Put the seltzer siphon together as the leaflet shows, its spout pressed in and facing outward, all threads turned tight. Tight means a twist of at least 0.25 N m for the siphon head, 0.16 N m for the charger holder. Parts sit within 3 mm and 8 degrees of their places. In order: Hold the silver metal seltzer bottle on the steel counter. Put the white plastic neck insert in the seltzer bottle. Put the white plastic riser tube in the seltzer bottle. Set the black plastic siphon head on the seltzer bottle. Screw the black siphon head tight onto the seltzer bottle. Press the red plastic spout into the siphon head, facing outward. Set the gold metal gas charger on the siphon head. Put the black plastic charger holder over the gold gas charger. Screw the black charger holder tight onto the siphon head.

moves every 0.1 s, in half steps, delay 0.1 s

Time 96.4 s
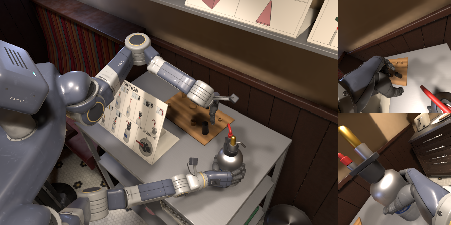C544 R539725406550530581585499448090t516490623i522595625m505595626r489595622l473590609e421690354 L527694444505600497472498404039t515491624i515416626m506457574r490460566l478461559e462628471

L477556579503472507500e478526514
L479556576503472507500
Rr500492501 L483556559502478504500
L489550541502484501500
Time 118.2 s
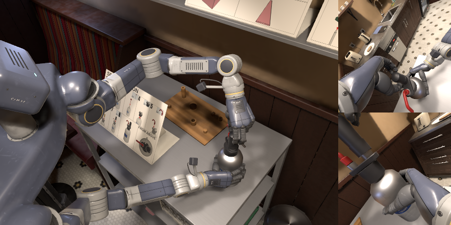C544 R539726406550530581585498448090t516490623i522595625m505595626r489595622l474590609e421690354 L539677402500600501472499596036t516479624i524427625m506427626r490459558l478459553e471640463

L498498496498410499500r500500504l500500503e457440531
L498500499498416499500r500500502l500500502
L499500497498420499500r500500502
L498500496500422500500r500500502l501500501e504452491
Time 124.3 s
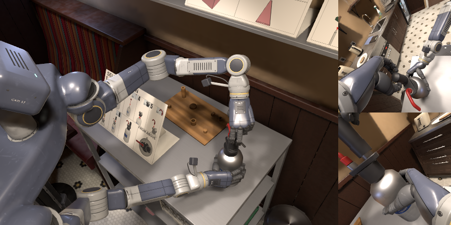C544 R539726406550530581585498448090t516490623i522595625m505595626r488595623l474590609e421690354 L539678401500600501496499600035t516479624i525428625m506428626r490458557l478458552e474639461

L498498496498406499500l501502504e444452542
L499500497498414499500r500500502
L498500499498418499500
L497500498498422499500r500500502l500500502e491448499
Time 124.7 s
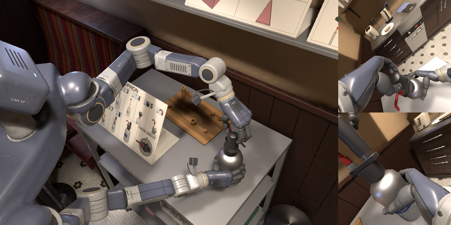C544 R539726406550530581585498448090t516490623i522595625m505595626r488595623l474590609e421690354 L539678401500600501430499572038t515480624i524427625m506426626r490460562l479461557e462630470

L497500498500424500500r500500502e507480493
L499500497500420500500r500500502e528496481
L501498498500416500500r500500502
L499498497500410500500e549466454
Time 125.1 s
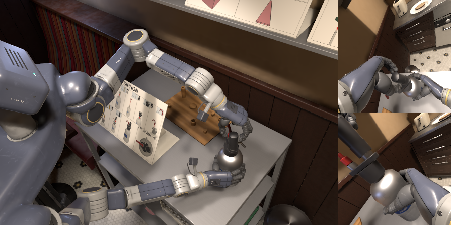C544 R539725406550530581585499448090t516490623i522595625m505595626r488595623l474590609e421690354 L538678401500600500402500520038t515480624i524427625m506426626r490460565l478461559e464624469

L498500496500402500500
L499498497500400500500e567480427
L501498498502414501500
L498500499502436501500
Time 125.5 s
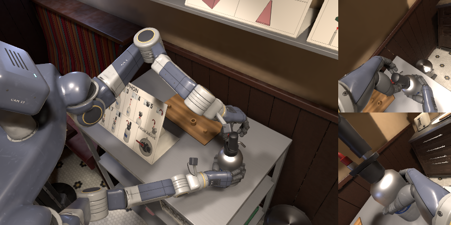C544 R539725406550530581585499448090t516490623i522595625m505595626r488595623l474590609e421690354 L539678401501600499413500451038t515480624i524427625m506426626r490460566l478461559e476618457

L496500499502466501500
hold
hold
hold
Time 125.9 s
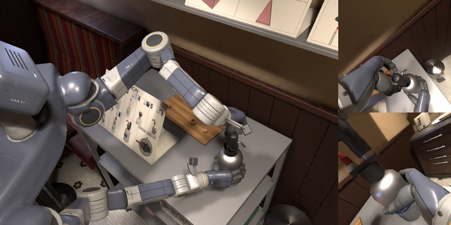C544 R539726406550530581585499448090t516490623i522595625m505595626r488595623l474590609e421690354 L539678401500600500431500428038t515480624i524427625m506426626r490460566l478461559e481618450

hold
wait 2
L498500496
hold
hold
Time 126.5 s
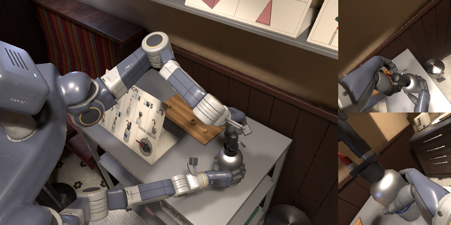C544 R539726406550530581585499448090t516490623i522595625m505595626r488595623l474590609e421690354 L538678401500600500431500428038t515480624i524427625m506426626r490460566l478461559e481618450

L499498497500502500500t500498500m500503499
L499498497500510500500t500490500i500509500m500506499
Ri498475500r501493500l499497501 L498500499500532500500i500510500e480494525
L498500499500556500500t500496500i500504500m500505500
L497500501500582500500t500497499m500501500e447510563
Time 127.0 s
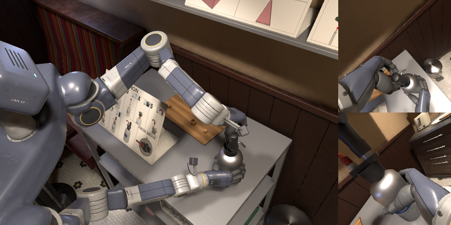C544 R539725406550530581585499448090t516490623i522595625m505595626r489595623l473590609e421690354 L539678401500600500423500437027t515474625i524433625m506431625r490460566l478461559e479617452

L498500499500598500500t500489497i499504499m500504499r500500498l500500499
L498500499498596499500t500481494i499508498m500507497r500500497l501500497e439530560
L499498497498590499500t500479493i499510497m500509496r500500497e446520546
L499498497498586499500i499510497m500509497r500500497l501499497
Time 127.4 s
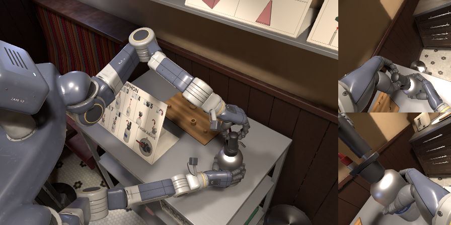C544 R539725406550530581585498448090t516490623i522595625m505595626r489595622l473590609e421690354 L538678401499600500400499498024t516472624i524433625m506433625r490460564l479461558e467621466

L501498498498582499500t500480494r500500497e478542521
L501498498500580500500r500500497l500500498
L499498497500582500500r500499497l500500498e508556498
L499498497500584500500e522548489
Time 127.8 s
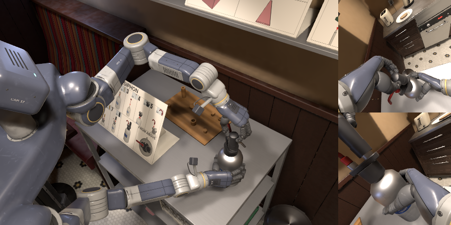C544 R539725406550530581585499448090t516490623i522595625m505595626r489595622l473590609e421690354 L538678401500600500418499557024t516472624i524434625m506433625r490460561l479460555e462629471

L499498497500590500500r500499497l500499498e537536475
L501498496500598500500
L501498496500604500500e571518440
L499498497499608502500r500499499l500499499
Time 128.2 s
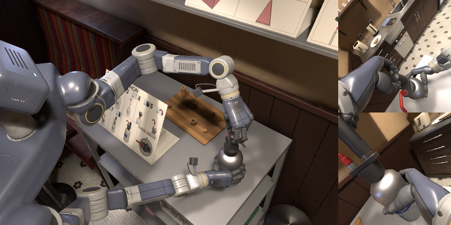C544 R539725406550530581585499448090t516490623i522595625m505595626r489595622l473590609e421690354 L538678401500600500472500596024t516472624i524434625m506433625r490459557l478459552e469638466

L498498496500602500500e577488417
L499498494502586501500
Rr500492501l501497501 L498498496502562501500
L495496497502532501500
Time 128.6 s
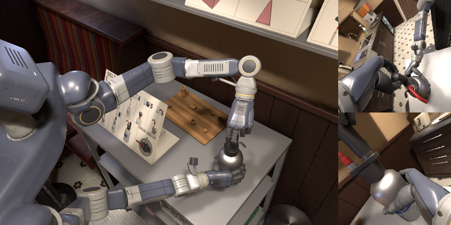C544 R539725406550530581585499448090t516490623i522595625m505595626r489595622l473590609e421689354 L539678401501600499544500590023t516472624i524434625m506433625r490458557l478458551e484637450

hold
hold
hold
L499496494502498501500t500488497i499506499m500506498
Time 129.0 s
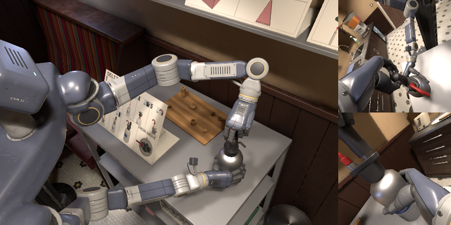C544 R539725406550530581585499448090t516490623i522595625m505595626r489595623l474590609e421689354 L538678401500600499556500583024t516472624i524434625m506433625r490458557l478458551e486637446

L499496494500490500500t500498500i500501500m500501500
L498498496500468500500t500501500i500499500m500499500e481500531
L498498499500444500500t500502500i500497500m500497500
L497498501500422500500t500502500i500496500m500496500
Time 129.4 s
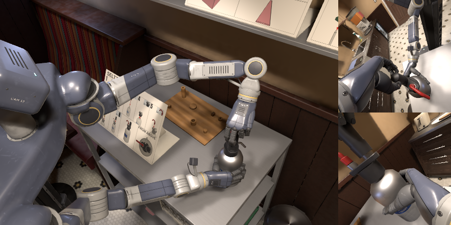C544 R539725406550530581585499448090t516490623i522595625m505595626r489595623l474590609e421690354 L539678401500600500546500589027t516475625i525433625m506433625r490458557l478458551e484637449

L498500499500410500500t500504500i500495500m500495500r500501501l500501501e437514570
L497500498500404500500t500504499m500497500r500500503l500502504
L497500498500404500500t500503500i499498500r500501503l500501503e436484558
L498500499500406500500t500501500r500501507l501502503
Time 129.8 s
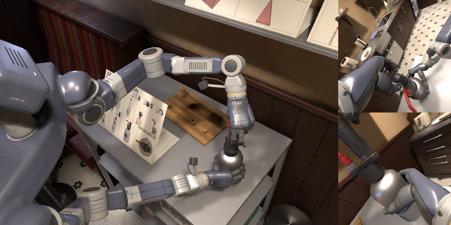C544 R539725406550530581585499448090t516490623i522595625m505595626r489595623l474590609e421689354 L539678401500600500483500599036t515479624i524428625m506427625r490459558l478460553e472638463

L500500500501410498500l501502503
L499500497499416497500l501501503e469438517
L498500496498420499500r500500502
L497500498500422500500l500500501e502462494
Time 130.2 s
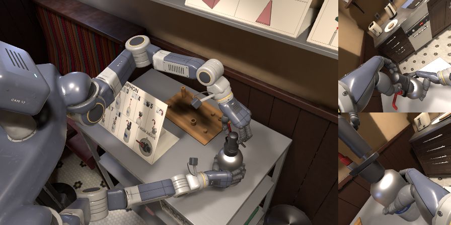C544 R539725406550530581585499448090t516490623i522595625m505595626r489595623l474590609e421690354 L539678401500600501425500566038t515480624i524427625m506427625r490460565l479462557e462628470

L498500499500422500500l500500501e520512489
L501498498498418499500l500500501e534516480
L501498498500412500500
L499498497500406500500l500499501
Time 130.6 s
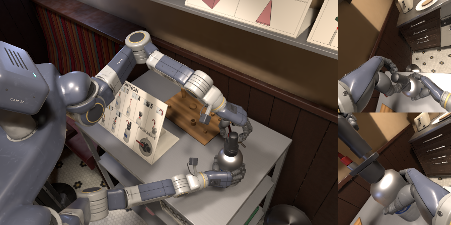C544 R539725406550530581585498448090t516490623i522595625m505595626r489595623l474590609e421690354 L538678401500600500401500512038t515480624i524427625m506427625r490460566l479462559e465625468

L499498497500402500500e566478433
L498500499502402501500
L498498499502414501500e556490429
L497500498502430501500
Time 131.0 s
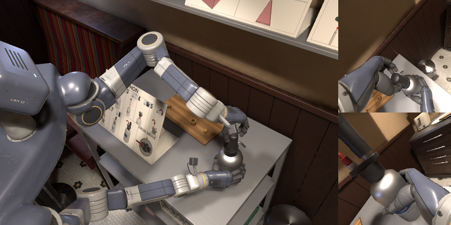C544 R539725406550530581585499448090t516490623i522595625m505595626r489595623l474590609e421690354 L539678401501600499417500444038t515480624i524427625m506427625r490460566l478461559e478621455

L497500498502458501500
L497500498501484503500
hold
hold
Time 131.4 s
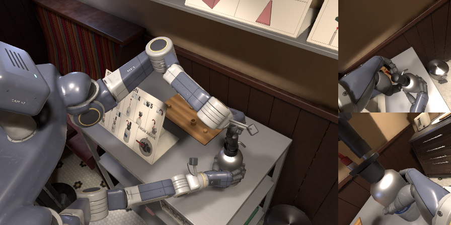C544 R539725406550530581585499448090t516490623i522595625m505595626r489595623l474590609e421690354 L539678401500600500441500419038t515480624i524427625m506427625r490460566l478461560e484621447

L498500499500504500500t500497500i500503500m500503500
L498500499500512500500t500495500i500510500m500505500
L498500499500532500500t500495500i500505500
L498500499500556500500t500496500i500505500m500505500e469494542
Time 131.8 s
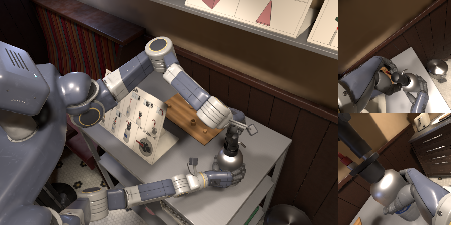C544 R539725406550530581585499448090t516490623i522595625m505595626r489595623l474590609e421690354 L538678401500600500439500420034t515478624i524429625m506429625r490460566l478461560e483621448

L498500499500576500500t500496500i500500499m500505500
L498500499500590500500t500497499i500503499m500501499
L497500498500596500500t500488497i499506498m500503498r500500498l501500498e436520568
L497498498498596499500t501481494i499510498m500507497r500500497
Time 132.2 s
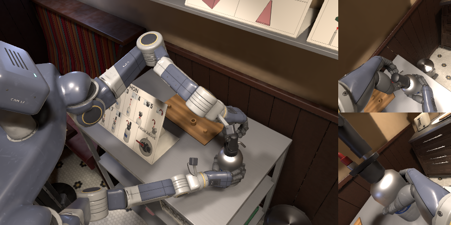C544 R539725406550530581585498448090t516490623i522595625m505595626r489595623l474590609e421690354 L539678401499600500406499465026t516475625i524434625m506433625r490460566l478461560e474622460

L499498497498590499500t501480494i498511497m500509497l501500497e447522546
L499498497498584499500t500481494r500500497
Rt496544502r500493500l499497501 L499498497500582500500r500500497l500500498e481538516
L501498498500580500500t500484496i499509498m500507498r500500497l500500498
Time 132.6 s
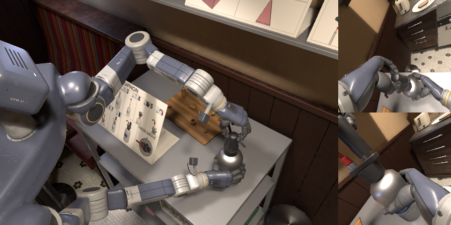C544 R539725406550530581585498448090t516490623i522595625m505595626r489595623l474590609e421690354 L538678401500600500405500532024t516473624i523434625m506434625r490460562l479461556e463627470

L501498498500582500500t500481494i499511497m500509497r500500497l500499498
L499498497500588500500t500480494l501499498
L499498497500592500500r500499497l500499498e540534470
L499498497500594500500i498510497l500499498
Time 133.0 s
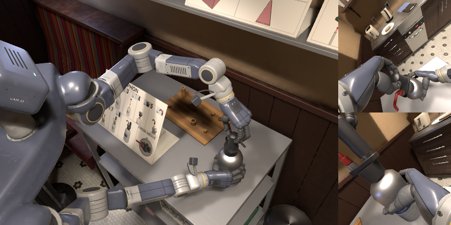C544 R539725406550530581585498448090t516490623i522595625m505595626r488595622l473590609e421690354 L538678401500600500442500582024t516473624i524435625m506434625r491460559l479460554e465638469

L499498497500598500500
L498500496500598500500r499499499l500499499e567490435
L498498496502594501500e565470428
L498498496503584499500
